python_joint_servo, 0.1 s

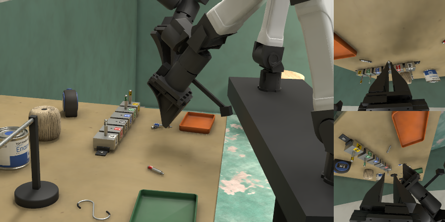R joints 17 -6 127 24 63 -19, 364 -144 138, 38 58 -72, -74 66 15, 24. L joints 45 20 114 14 102 20, 373 12 55, 52 -22 -82, 37 93 -2, 7. Camera 418 1121 461, -4 -95 -32, -100 2 4
right.servo_j([0.288, -0.110, 2.208, 0.417, 1.108, -0.340])
right.gripper.move(0.024)
left.servo_j([0.794, 0.349, 1.982, 0.245, 1.787, 0.355])
left.gripper.move(0.007)

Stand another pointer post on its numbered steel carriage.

right.servo_j([0.255, -0.076, 2.230, 0.326, 1.025, -0.169])
left.servo_j([0.762, 0.288, 1.961, 0.263, 1.633, 0.209])
left.gripper.move(0.000)
